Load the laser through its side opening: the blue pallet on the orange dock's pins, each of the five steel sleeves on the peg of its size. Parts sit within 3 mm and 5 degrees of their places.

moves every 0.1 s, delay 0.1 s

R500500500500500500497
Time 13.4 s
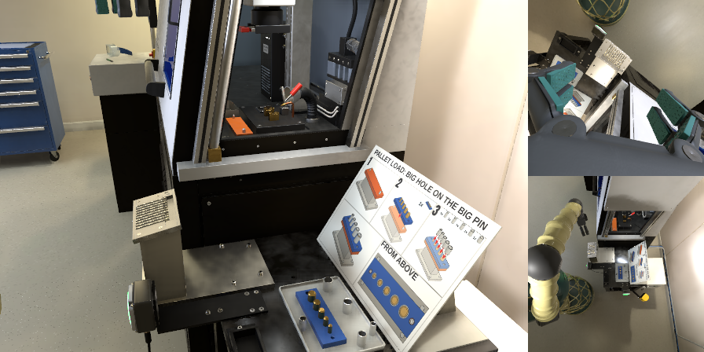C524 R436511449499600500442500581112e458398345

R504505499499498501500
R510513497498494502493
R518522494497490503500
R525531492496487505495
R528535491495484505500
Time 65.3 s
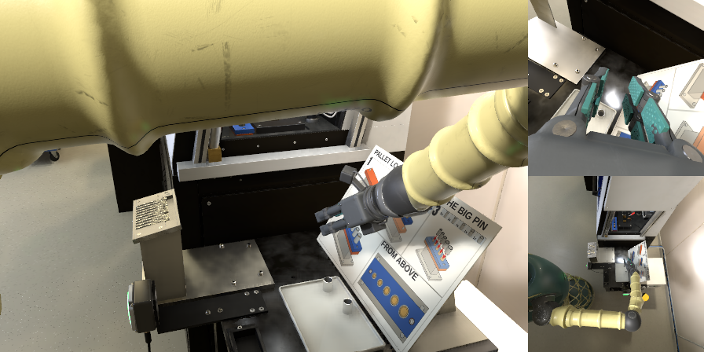C524 R538618438462562569587500549035e558504307

R513536466504506502500
R512536469503505502500
R509535475502503501500
R505528483
R503520490
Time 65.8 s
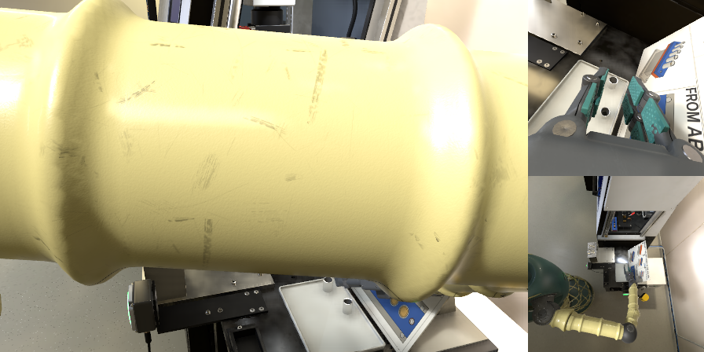C524 R543637423465558574590500543035e558524290

R501510496e499512494
R500503498500501500500e499508494
Re500501499
R500499501
R499501501
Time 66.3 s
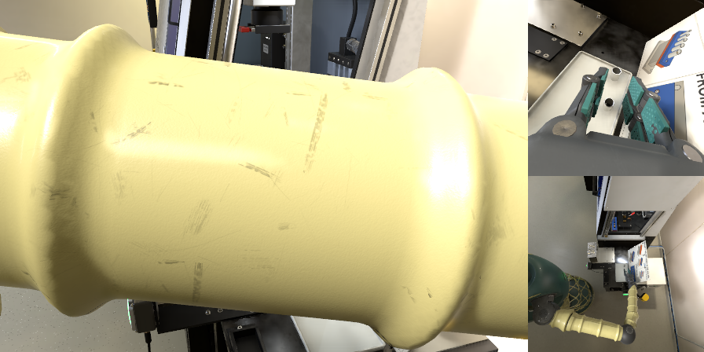C524 R544639421466557574591500542035e558527288

hold
hold
R499507500500500500497
R499514500
R499516500
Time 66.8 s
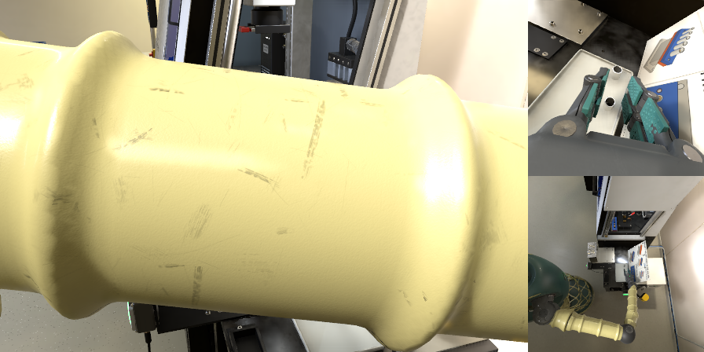C524 R544642421466558574591500542032e558530289

R500514500
R499510500
R499506500
hold
hold
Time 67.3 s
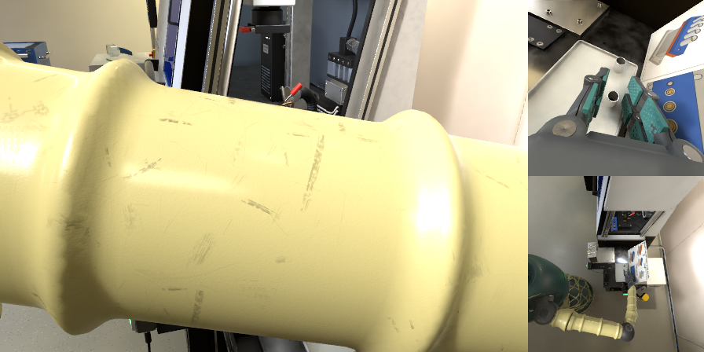C524 R544647421466557574591500542032e557533289

R499500500500500500477
hold
hold
hold
hold
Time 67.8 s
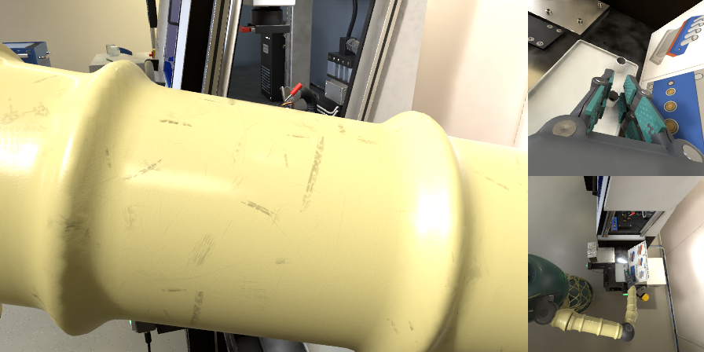C524 R544647421466557574591500542018e557534289

hold
R500487500
R499474502
R496464507500498500500
R492460515500496500500
R489459524499495500500e502466521
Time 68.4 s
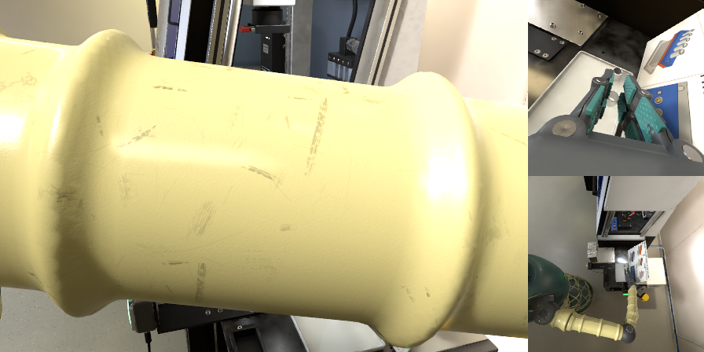C524 R543638422465557574590500543018e558526289

R486460531499493500500
R485460534500493500500
R484461534500493500500
R484460533500493500500
R484460533500493500500
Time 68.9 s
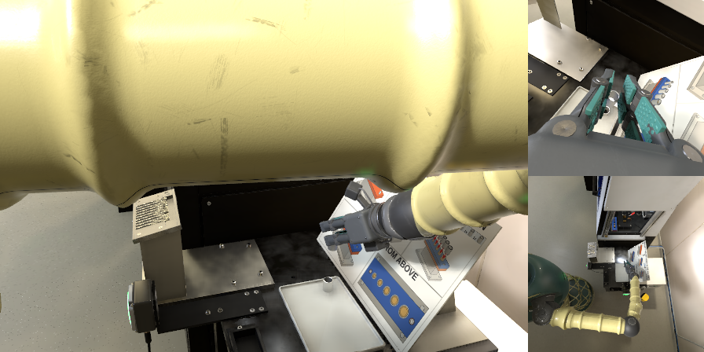C524 R536616439457558569585500553018e558508304

R484461533500493500500
R484461534500493500500
R485461534500493500500e490477530
R485461533500493500500e489479529
R485460533500493500500e488479529
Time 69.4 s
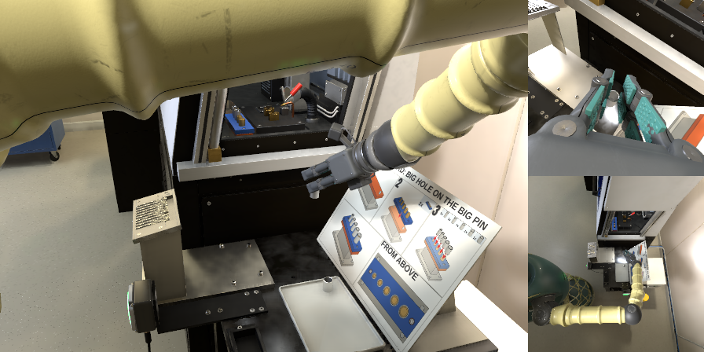C524 R527591459447558562576500565018e552490325

R484461534500493500500
R482463535500494500500
R480467537500494500500
R478471539501495500500
R475477541501496500500
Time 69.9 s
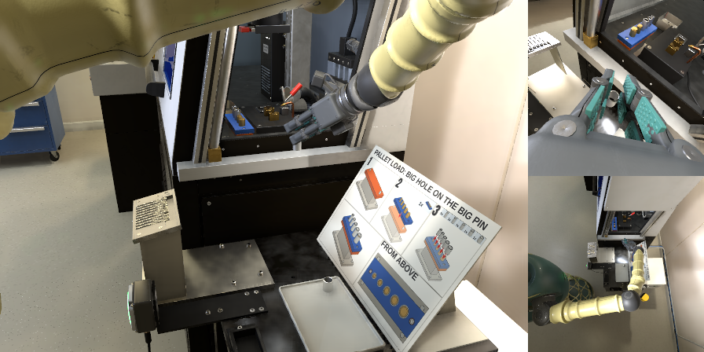C524 R518573477440558555568501573018e545481340

R472483542
R470488543500499500500e480502537
R468494543
R468498542
R470500537
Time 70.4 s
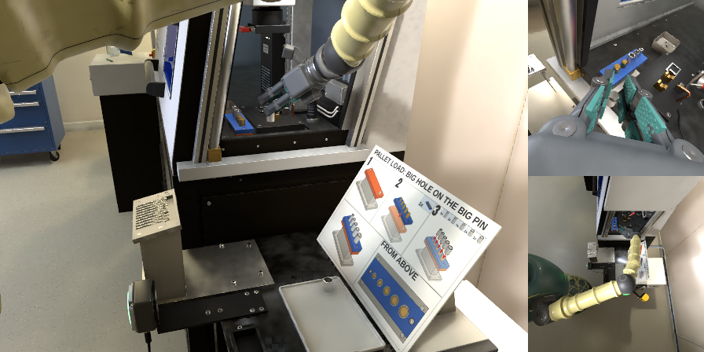C524 R501564502437558552564501577018e531481365

R473501531
R476502525
R479502520
R482502515
R484502512e492505510
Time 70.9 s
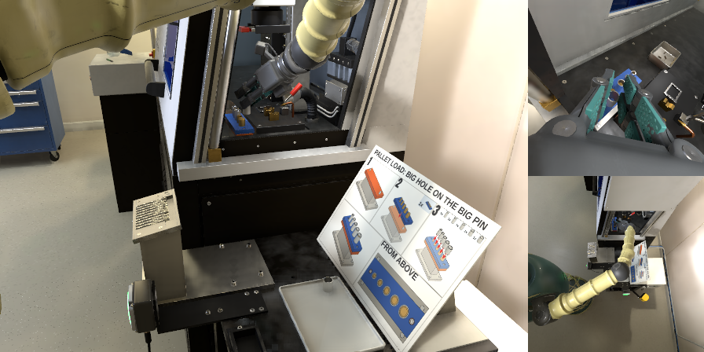C524 R488565517437557553564501576018e523483376

R490501507e496504505
Re499502502
hold
hold
hold
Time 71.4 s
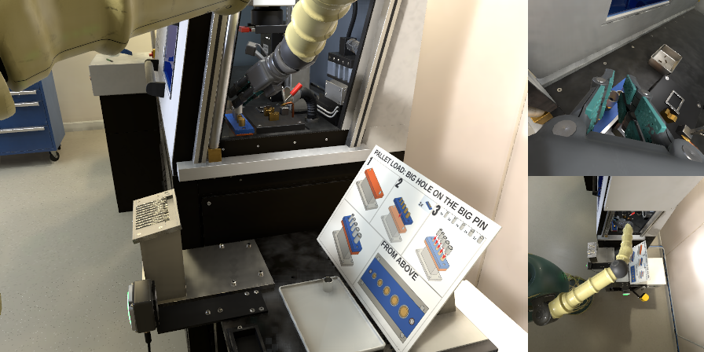C524 R483565520437557553565500576018e520485379

R500502500
R500505499
R500506499
R500505499
R500505500
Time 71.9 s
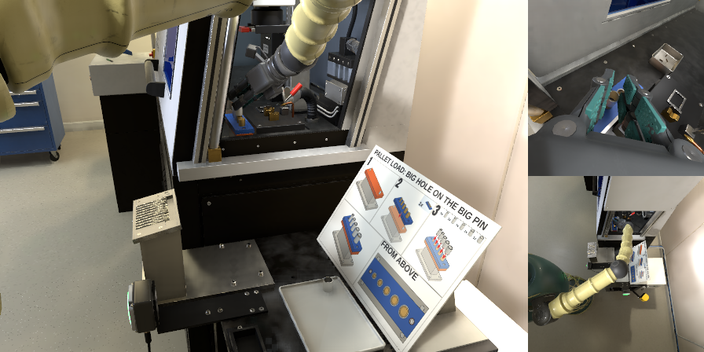C524 R484567520437557553565500576018e521486379

R500505500
R499506499
R499505499
R499505499
R499505499
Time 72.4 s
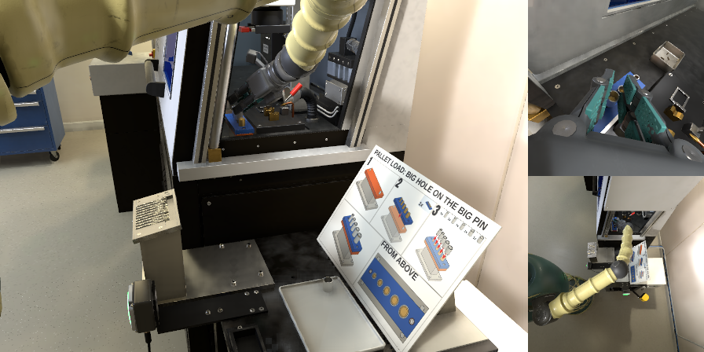C524 R484570520438557553565500576018e521488379

R499505499
R499505499
hold
hold
R500500500500500500500
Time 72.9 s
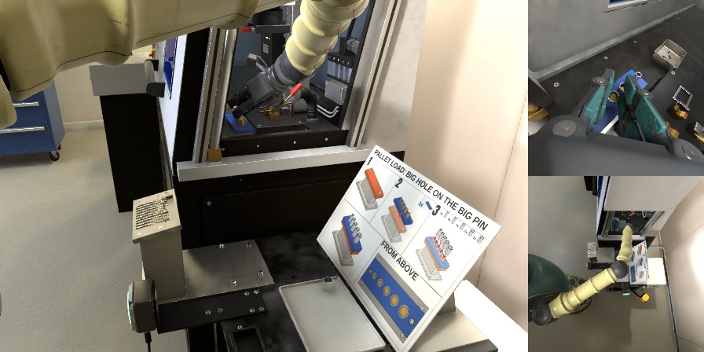C524 R484572520438557553565500576018e521489380

hold
hold
hold
R499500500500500500510
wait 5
R506492495
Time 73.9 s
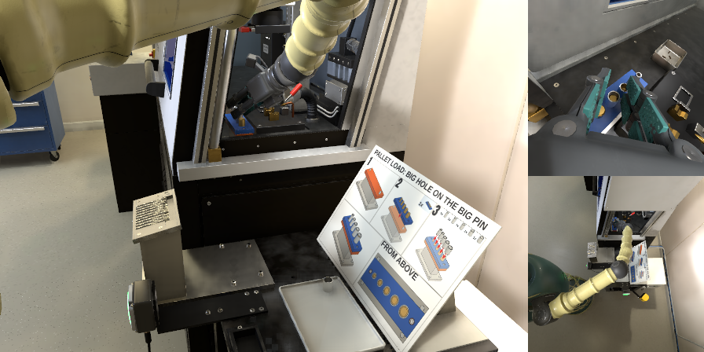C524 R483572520438557553565500576028e521489380

R513486489499499500503
R521486480
R527491473500500500500
R535495468
R538498465500500500504
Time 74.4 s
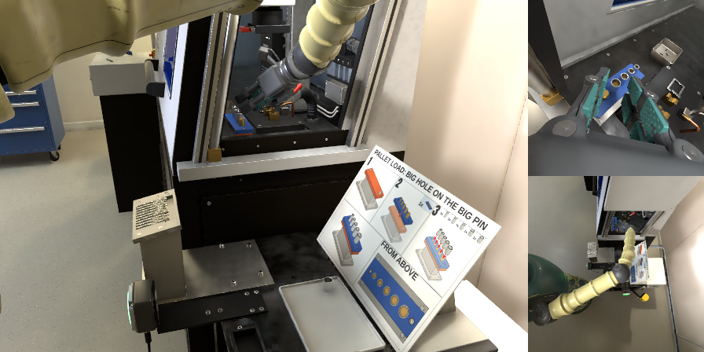C524 R494567510438557553565500576031e529483368

R538501464e524499465
R536504464
R534511463500501500500
R531517463500502500500
R526525464500502500500
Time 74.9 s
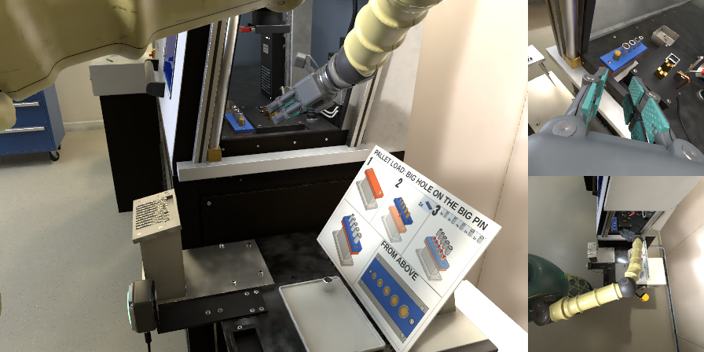C524 R514570490439557554566500575035e541483349

R522532465499503500503
R516537468499504500500
R513540470500504500500e515523475
R511542470500505500500e515527474
R511542471500505500500
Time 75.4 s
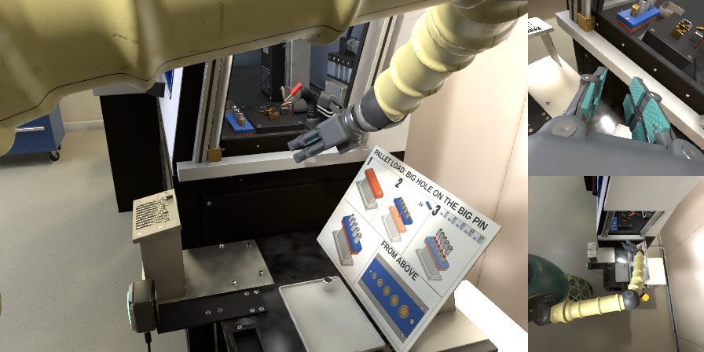C524 R524587473442557558570500571038e548491338

R511542471500505500500
R510542471500505500500
R510542471500505500500
R511541471500505500500
R511541471500505500500
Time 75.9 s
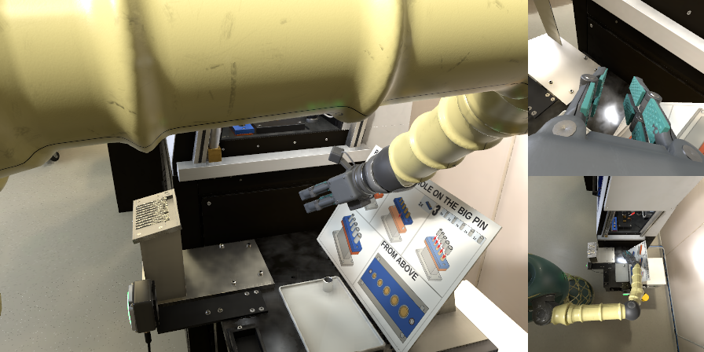C524 R530611457448557563577500564038e554506324

R510542472500504500500e505531475
R509541474499503500500e503531479
R507538477499503500500
R504530484500502500500
R503522490
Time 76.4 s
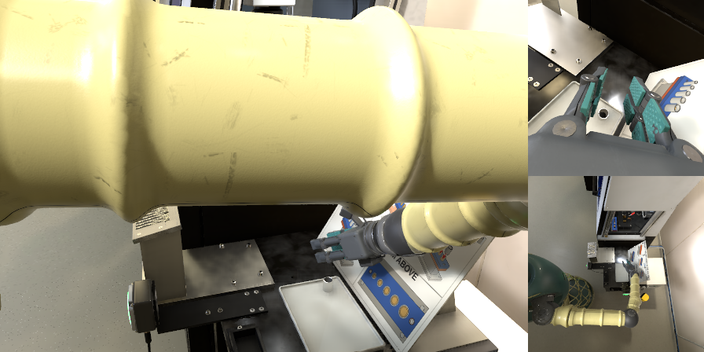C524 R535633442452557567582501558038e557522312

R502510496
hold
hold
hold
R499500500
